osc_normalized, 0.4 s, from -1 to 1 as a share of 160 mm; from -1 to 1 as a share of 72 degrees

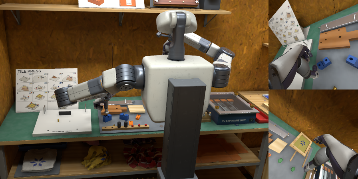R 612 -125 405, 0 0 -100, 100 0 0, 96, tips 15 -12 123, 21 106 124, 4 106 125, -13 107 122, -28 104 102. L 526 295 73, 3 -6 -100, -86 -52 0, 21, tips 17 -22 107, 17 -72 108, 6 -44 74, -10 -40 66, -21 -39 59. Base. Camera -1131 400 869, 92 -17 -36, -17 -99 4

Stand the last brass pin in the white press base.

[0.000, 0.000, 0.000, 0.000, 0.000, 0.000, -1.00, 0.000, 0.000, 0.000, 0.000, 0.000, 0.000, 0.000, 0.000, 0.000, 0.000, 0.000, 0.000, 0.000, 0.000, 0.000, -0.059, -0.050, -0.009, -0.031, -0.012, -0.220, 0.82, 0.003, -0.024, 0.001, 0.008, 0.028, 0.001, 0.000, 0.000, 0.000, 0.000, 0.000, 0.000, 0.000, 0.000, 0.000, 0.000, 0.000, 0.000]
